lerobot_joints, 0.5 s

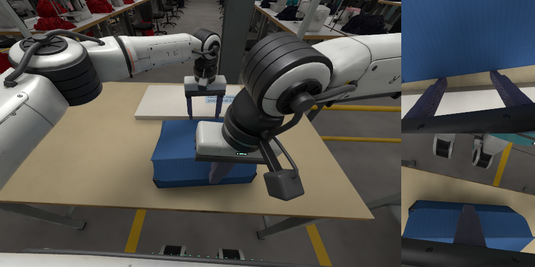R joints 106 27 -89 128 -77 78 -84, 294 -21 936, 3 18 -98, -9 98 17, 0. L joints 98 2 -101 54 -78 86 -123, 563 12 877, 1 0 -100, -11 99 0, 90. Torso joints 291. Base. Head 3 49. Camera 148 4 1258, 66 3 -75, 5 -100 0
{"right_j1.pos": 106.3, "right_j2.pos": 27.1, "right_j3.pos": -88.8, "right_j4.pos": 128.2, "right_j5.pos": -77.1, "right_j6.pos": 78.3, "right_j7.pos": -83.9, "right_grip.pos": 0, "left_j1.pos": 97.6, "left_j2.pos": 1.9, "left_j3.pos": -101.1, "left_j4.pos": 54.3, "left_j5.pos": -77.8, "left_j6.pos": 85.7, "left_j7.pos": -122.5, "left_grip.pos": 70, "t1.pos": 291.2, "forward.pos": 0.0, "left.pos": 0.0, "turn_left.pos": 0.0, "pan.pos": 2.9, "tilt.pos": 48.7}

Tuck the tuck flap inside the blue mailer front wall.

{"right_j1.pos": 105.2, "right_j2.pos": 27.2, "right_j3.pos": -90.8, "right_j4.pos": 126.7, "right_j5.pos": -79.1, "right_j6.pos": 77.2, "right_j7.pos": -85.8, "right_grip.pos": 0, "left_j1.pos": 97.6, "left_j2.pos": 1.9, "left_j3.pos": -101.1, "left_j4.pos": 54.2, "left_j5.pos": -77.7, "left_j6.pos": 85.8, "left_j7.pos": -122.5, "left_grip.pos": 70, "t1.pos": 290.9, "forward.pos": -0.1, "left.pos": 0.0, "turn_left.pos": 0.0, "pan.pos": 3.0, "tilt.pos": 48.7}
